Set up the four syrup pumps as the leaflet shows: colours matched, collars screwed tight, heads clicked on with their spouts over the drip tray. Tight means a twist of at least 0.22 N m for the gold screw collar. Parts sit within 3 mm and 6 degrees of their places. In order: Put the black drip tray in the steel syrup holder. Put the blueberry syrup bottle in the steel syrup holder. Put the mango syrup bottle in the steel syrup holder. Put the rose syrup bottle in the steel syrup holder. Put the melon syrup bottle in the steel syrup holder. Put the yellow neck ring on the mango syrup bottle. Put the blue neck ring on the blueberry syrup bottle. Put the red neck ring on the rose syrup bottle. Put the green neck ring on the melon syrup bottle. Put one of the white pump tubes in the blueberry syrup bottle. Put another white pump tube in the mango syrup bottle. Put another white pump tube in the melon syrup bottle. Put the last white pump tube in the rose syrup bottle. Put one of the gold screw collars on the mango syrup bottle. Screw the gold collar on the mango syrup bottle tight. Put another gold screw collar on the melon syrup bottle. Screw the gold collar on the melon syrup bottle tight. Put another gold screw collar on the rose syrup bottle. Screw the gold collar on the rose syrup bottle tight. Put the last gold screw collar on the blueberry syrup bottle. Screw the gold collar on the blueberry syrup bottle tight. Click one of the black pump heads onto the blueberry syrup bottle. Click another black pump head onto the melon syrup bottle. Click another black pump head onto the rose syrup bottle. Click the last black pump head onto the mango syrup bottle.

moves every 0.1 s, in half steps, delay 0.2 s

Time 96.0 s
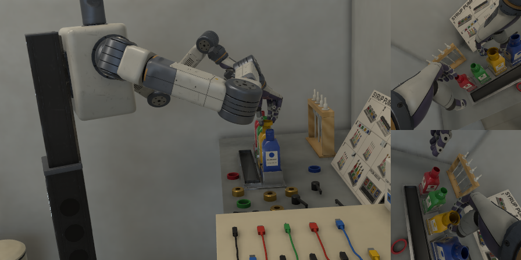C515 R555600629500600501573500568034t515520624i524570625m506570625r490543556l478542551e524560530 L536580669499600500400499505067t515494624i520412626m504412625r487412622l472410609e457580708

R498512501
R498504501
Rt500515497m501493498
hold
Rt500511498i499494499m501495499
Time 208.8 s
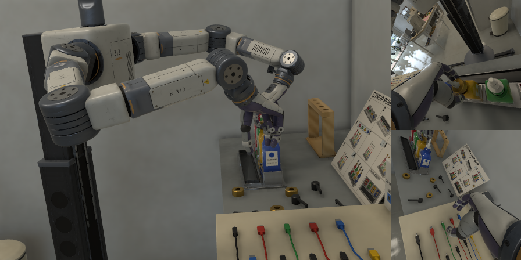C515 R532580500500600501578500563053t515513624i524581626m507581625r490540566l479539559e437544461 L555601628501600500590499543043t515482624i524424625m506423625r490459564l479461558e520530687

L498500501498438501500m500501500
L500500500
hold
hold
Lt500494500i500506500m500506500
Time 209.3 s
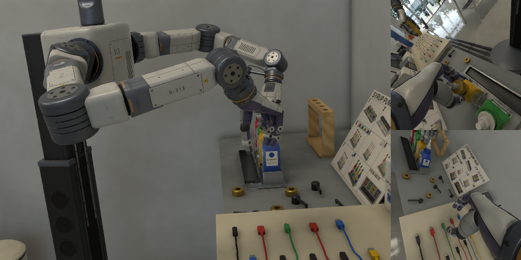C515 R532580501500600500578500563053t515513624i524581626m507581625r490540566l479539559e437544461 L555601629500600500540500592047t515484624i524422625m506423625r490460566l479461559e511529702

Lt500488500i500512500m500512500
Lt500495500i500506500m500505500
L500500500500502500500t500492498i500502499m500502499r500500499l500499499
L500500500500504500500t502481495i499506498m500504497r500500497l501499498
L499500498500506500500t503471490i498513496m500511495l501500497
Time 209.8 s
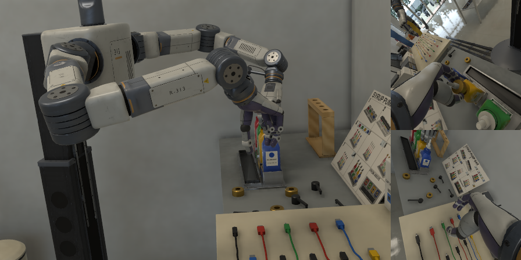C515 R532580500500600500578500563053t515513624i524581626m507581625r490540566l479539559e437544461 L555601629500600500540500592033t515479625i524429626m506431625r490460566l479461559e511529702

L499500498500516500500i498515496r500500497l501499497
L499500498500524500500t503472491i498518496m499513496r500500497
L499500498500528500500l500500498
L500500500500524500500t500472491r500500497l500500498e513496483
L500500500500518500500t499471490m501510496l500500498
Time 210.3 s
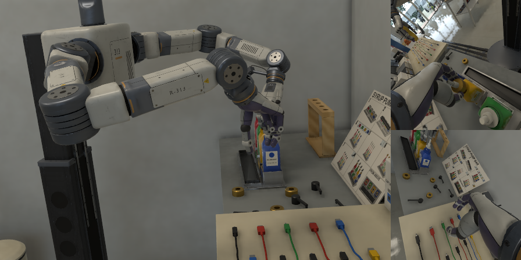C515 R532580500500600500578500563053t515513624i524581626m507581625r490540566l479539559e437544461 L555601629500600500548500588030t516475624i523428625m506431624r490460562l479460556e513530700

L500500500502512499500
L499500498502508499500t497471490r500499497l500499498
L497500499500508500500
L498500501500508500500
L500500500500498500500t494471490m500509497r500499499l500499499
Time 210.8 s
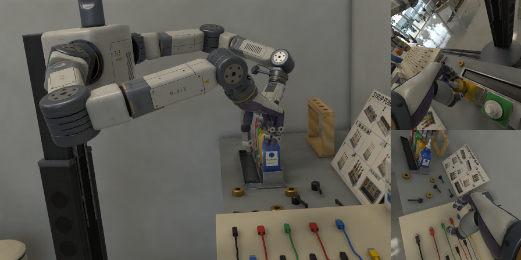C515 R532580500500600500578500563053t515513624i524581626m507581625r490540566l479539559e437544461 L555601628501600500561499579030t520476624i523429626m506433624r490459559l479460553e515530696

hold
hold
Lt494471490i499517495r499499499
hold
L499500498500508500500
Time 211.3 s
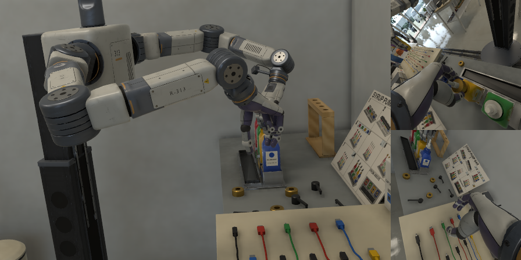C515 R532580501500600500578500563053t515513624i524581626m507581625r490540566l479539559e437544461 L555601629501600500561500579030t518476624i523429626m505433624r490458556l478458551e515530696

L499500498500522500500
L499500498500532500500
L499500498502534499500t493471490
L500500500500496500500
hold
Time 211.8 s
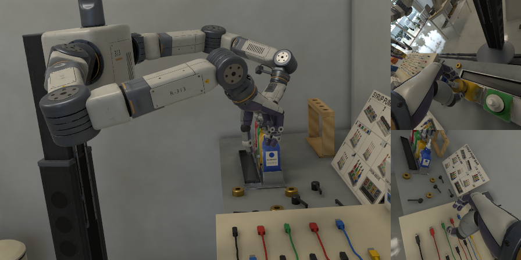C515 R532580500500600500578500563053t515513624i524581626m507581625r490540566l479539559e437544461 L556601628501600500572500570029t520476624i524429625m504433624r490457556l478458551e516531694

hold
Lt503474491
hold
Lt503479494i497513497m501507498
Lt501492498i499505499m500503499
